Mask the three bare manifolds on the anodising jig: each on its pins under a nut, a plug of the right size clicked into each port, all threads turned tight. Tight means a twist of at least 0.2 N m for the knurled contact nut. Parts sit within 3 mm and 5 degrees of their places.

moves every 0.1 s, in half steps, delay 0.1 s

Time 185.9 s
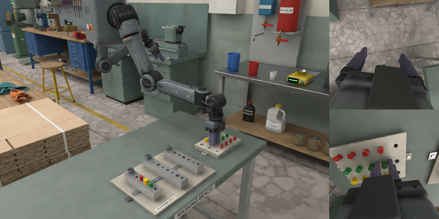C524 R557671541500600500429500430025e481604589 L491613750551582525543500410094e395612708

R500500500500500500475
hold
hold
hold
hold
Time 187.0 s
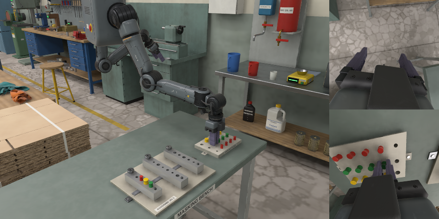C524 R557670541500600500429500430014e481604589 L491613750551582525543500410094e395612708

R458446466
R435460447
R415480431
R405494423
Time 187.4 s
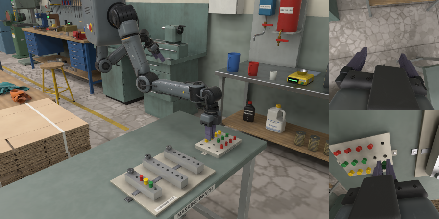C524 R548660534500600500429500430014e475606588 L491613750551582525543500410094e395612708

R405500423500500500500
R405500421
R405500421
R403500421
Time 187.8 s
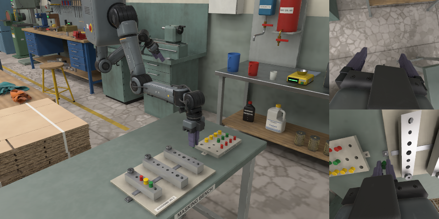C524 R527659516501600500429500430014e468608586 L491613750551582525543500410094e395612708

R403500421
R405500421
R405500421
R405500421
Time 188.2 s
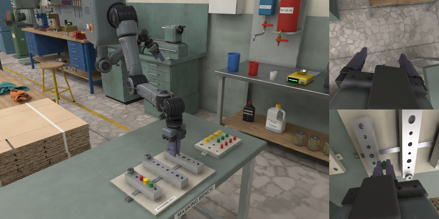C524 R505659499501600500429500430014e464607580 L491613750551582525543500410094e395612708

R405500421
R405500423
R409498427
R425498437
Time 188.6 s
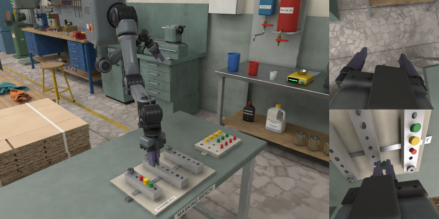C524 R483659481501600500429501430014e460603569 L491613750551582525543500410094e395612708

R443500453
R466502472
R484502488
R496504496
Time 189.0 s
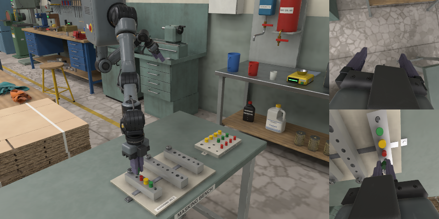C524 R470659470500600500429500430014e457598560 L491613750551582525543500410094e395612708

R500506500
R500504500
R500504500
hold
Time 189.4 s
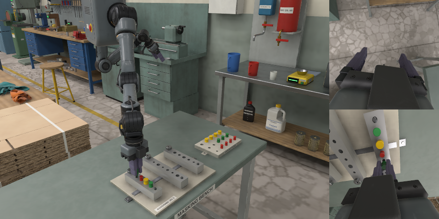C524 R469660470500600500429500430014e456597559 L491613750551582525543500410094e395612708

hold
hold
R500502502
R500506502
R500510500
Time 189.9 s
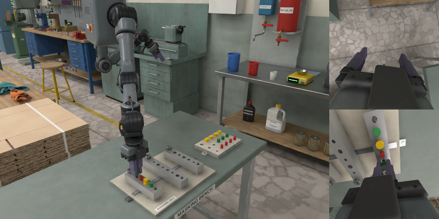C524 R469661470500600500429500430014e456598559 L491613750551582525543500410094e395612708

R500510500
R500508500
hold
hold
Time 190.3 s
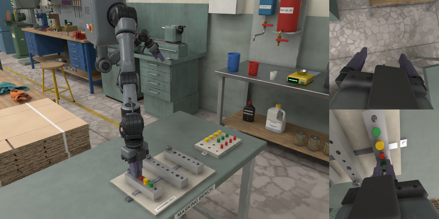C524 R469663470500600500429500430014e456597559 L491613750551582525543500410094e395612708

hold
R500512502
R500524506
R498532514
R496540522502500500500
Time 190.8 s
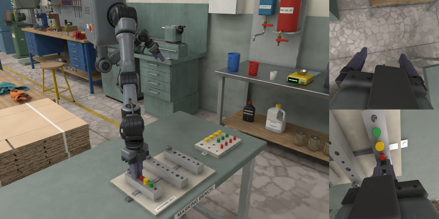C524 R470664470500600499429500430014e456597559 L491613750551582525543500410094e395612708

R496542524
R496538520
R498518510
R500498500
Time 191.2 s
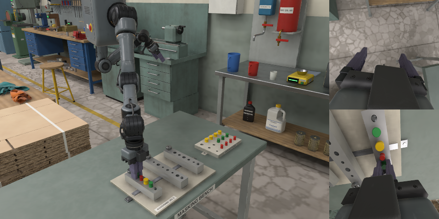C524 R470664470500600499429499430014e456598560 L491613750551582525543500410094e394611709

R500494496
hold
hold
hold
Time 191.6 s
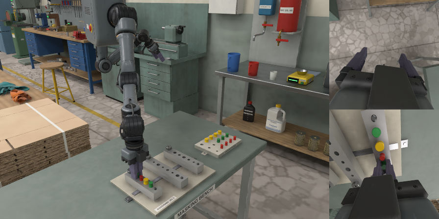C524 R470664470500600500429500430014e457597559 L491613751551582525543500410094e395612708

R500496498500500500511
R500498500
R500500500
hold
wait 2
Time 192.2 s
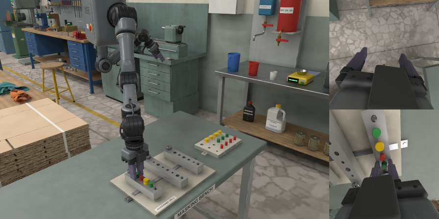C524 R470664470500600500429500430025e456597559 L491613750551582525543500410094e395612708

hold
hold
R500488502
R500476502
R502476500
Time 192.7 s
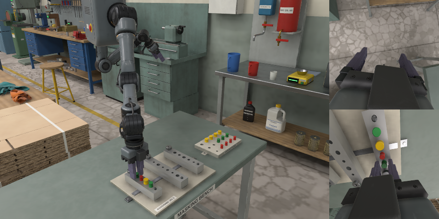C524 R469662470500600500429500430025e456597559 L491613750551582525543500410094e395612708

R504482504
R518490518
R534498534500498500503
R557502559
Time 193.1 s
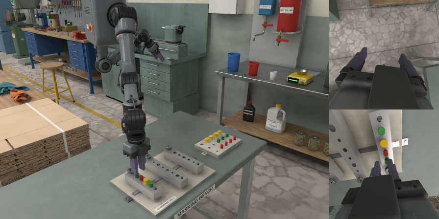C524 R472659473500600500429500430025e457599561 L491613750551582525543500410094e395612708

R575502577500498500500
R585502585
R587500587502496500500
R587500587
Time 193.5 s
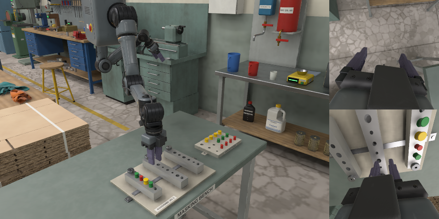C524 R489659490500600500430500428028e460605574 L491613751551582525543500410094e395612709

R589500587500496500500
R587500587
R587500587500498498500
R587500587502496498500
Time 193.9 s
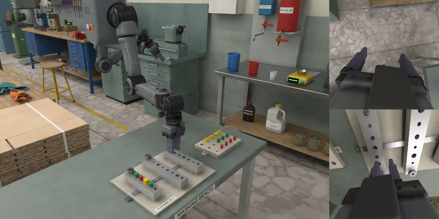C524 R509659509500600499432499427028e462609586 L491613750551582525543500410094e395612709

R587502587502496500500
R587500587
R587500587500498500500
R585500585500496498500
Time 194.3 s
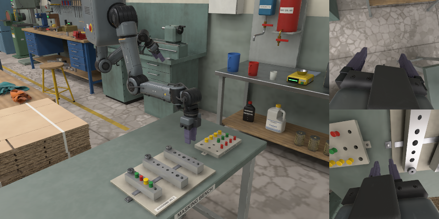C524 R529659529500600500434500425028e464610592 L491613750551582525543500410094e395612709

R581502581
R569508571502498500500
R555516553
R534526532
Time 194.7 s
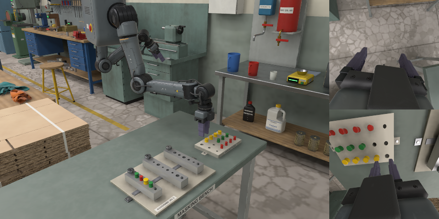C524 R546660546500600500435500424028e468609594 L491613750551582525543500410094e395612709

R514532516
R502526506
R500514500
R502506498
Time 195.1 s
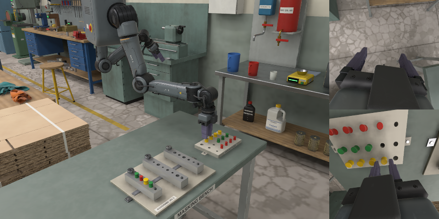C524 R549666549500600500435500424028e471609595 L491613750551582525543500410094e395612708

hold
hold
hold
R500514500
R500530502
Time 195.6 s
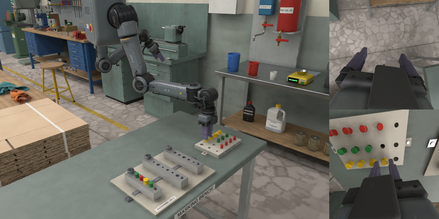C524 R549666549500600500435500424028e471609595 L491613750551582525543500410094e395612708

R500526502
R500516500
hold
hold
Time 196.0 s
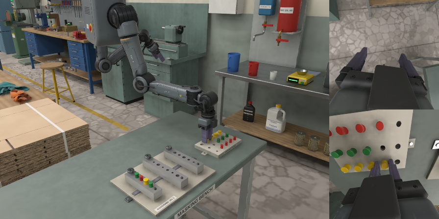C524 R549672549500600500435500424028e472609595 L491613750551582525543500410094e395612708

R500500500498500500472
hold
hold
hold
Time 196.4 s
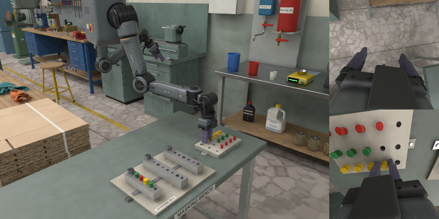C524 R549672549500600500435500424028e471609595 L491613750551582525543500410094e395612708

hold
hold
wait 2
R500482500
R498462494
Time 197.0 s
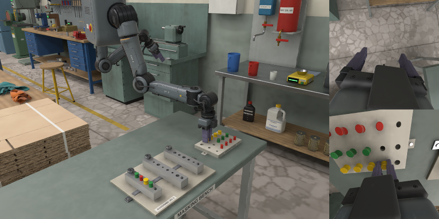C524 R549672549500600500435500424017e471609595 L491613750551582525543500410094e395612708

R488448474
R475444450500502500500
R459460420
R449482397500504500500
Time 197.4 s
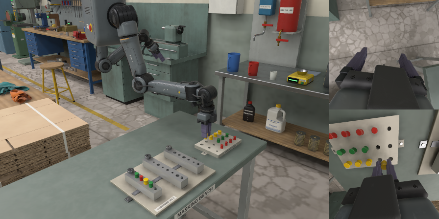C524 R546661543500600500435500424017e470609593 L491613750551582525543500410094e395612708

R445496389
R443498387500504500500
R443500387500504500500
R443500385500504500500
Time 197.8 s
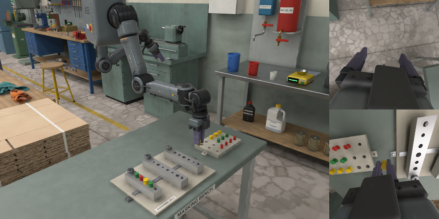C524 R534659520500600500433501426017e471607585 L491613750551582525543500410094e395612708

R443500385498504502500
R443498387498506502500
R443498389
R445500393498504500500
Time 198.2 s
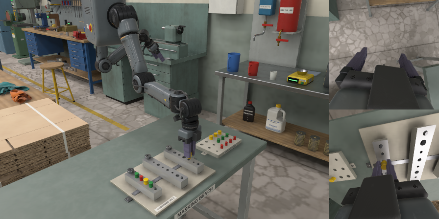C524 R521659494500600500430500429017e473601571 L491613750551582525543500410094e395612708

R453500407
R463500428
R478500456
R490502480
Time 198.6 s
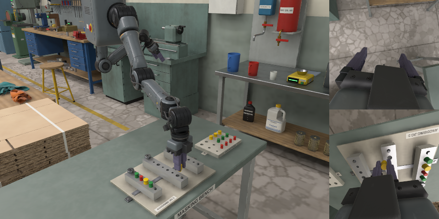C524 R511659474500600500429500430017e474591555 L491613750551582525543500410094e395612708

R496504494500500500500
R498506498
R500504500
R500502500
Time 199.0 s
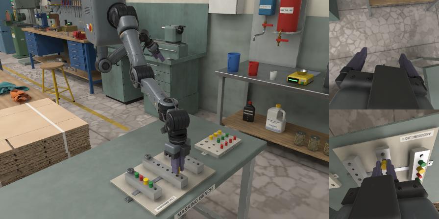C524 R509660471500600500429500430017e474588553 L491613750551582525543500410094e395612708

hold
hold
hold
R500504502
R500508502
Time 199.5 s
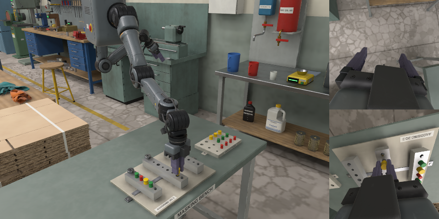C524 R509660471500600500429500430017e474588553 L491613750551582525543500410094e395612708

R500510502
R500510500
R500508500
hold
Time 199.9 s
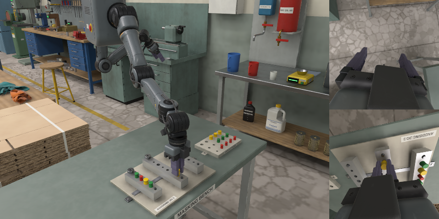C524 R509662471500600500429500430017e474588552 L491613750551582525543500410094e395612708

hold
R498512504
R498524508
R494532514
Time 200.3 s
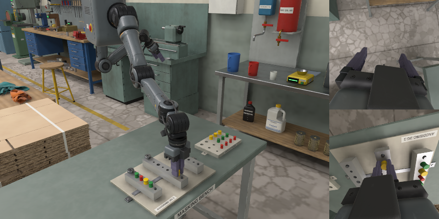C524 R509663471500600500429500430017e474588552 L491613750551582525543500410094e395612708

R492540520
R490542522
R492538520
R496518510
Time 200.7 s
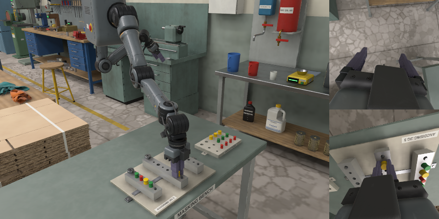C524 R509664471500600499429499430017e473589553 L492613750551582525543500410094e395611709

R500500500
R502494498
hold
hold
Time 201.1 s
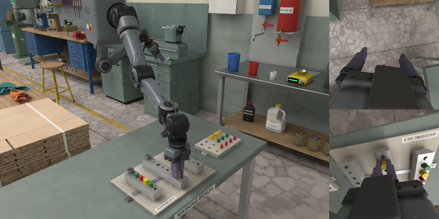C524 R509664471500600500429500430017e474588552 L491613750551582525543500410094e395612708

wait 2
R502496500500500500511
R500498500
R500500500
hold
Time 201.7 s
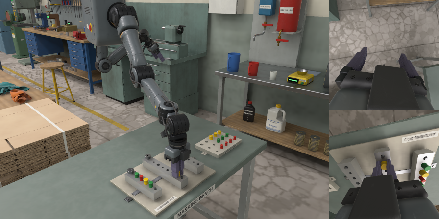C524 R509664471500600500429500430017e474588552 L491613750551582525543500410094e395612708

hold
hold
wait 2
R500488502
R500476502
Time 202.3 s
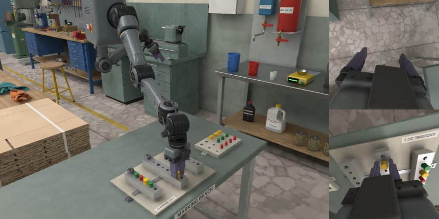C524 R509664471500600500429500430028e474588552 L491613750551582525543500410094e395612708

R502476500
R504482502
R516490518
R532498536500500500494
